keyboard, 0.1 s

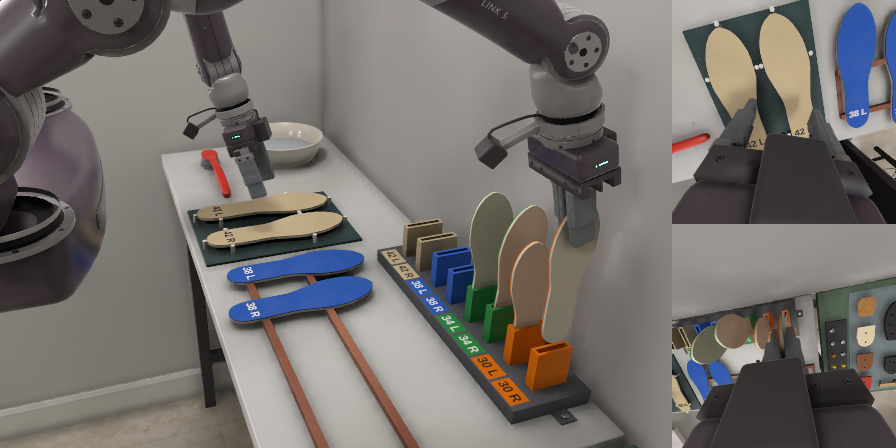R 276 352 671, 24 97 9, 33 0 -94, 9. L -136 492 1126, 29 96 -5, -8 -2 -100, 75. Base. Camera 598, 0 46 89, 100 0 0

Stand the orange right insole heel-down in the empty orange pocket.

R> x9 L> a10 f1 w15 q3 j3
